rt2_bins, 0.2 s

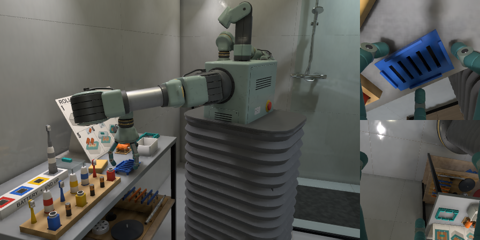R 289 -347 273, 0 0 -100, 0 100 0, 142, tips 0 -82 147, 71 41 147, -71 41 147. L 354 294 30, 0 0 -100, 31 -95 0, 93, tips 0 54 147, 47 -27 147, -47 -27 147. Base. Camera -430 970 475, 59 -77 -26, -79 -61 0

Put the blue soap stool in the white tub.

0 128 128 128 128 128 128 0 128 128 128 128 128 128 128 128 128 127 128 127 128 128 128 88 128 128 128 128 128 128 128 128 128 128 128 128
